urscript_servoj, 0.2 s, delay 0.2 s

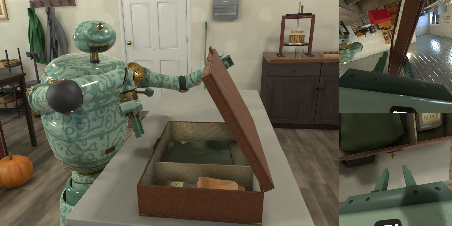R joints 118 27 -88 133 126 -114 -64, 402 -74 151, 29 -1 -96, 44 -89 14, 36. L joints 56 64 -15 102 -61 60 86, 562 273 338, 45 -89 0, 78 39 49, 40. Torso joints 206. Base. Camera 1054 -826 546, -54 78 -31, 83 56 -4
servoj([2.0628, 0.4689, -1.5316, 2.3129, 2.2046, -1.9902, -1.1199]) # right
rq_move(171) # right
servoj([0.9689, 1.1163, -0.2566, 1.7797, -1.0565, 1.0502, 1.5035]) # left
rq_move(162) # left
set_torso([0.206])
set_base([0.000, 0.000, 0.0000])

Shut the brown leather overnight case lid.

servoj([2.0650, 0.4681, -1.5314, 2.3129, 2.2062, -1.9909, -1.1189]) # right
servoj([0.7579, 1.1664, -0.1133, 1.9380, -1.0247, 1.0146, 1.3299]) # left
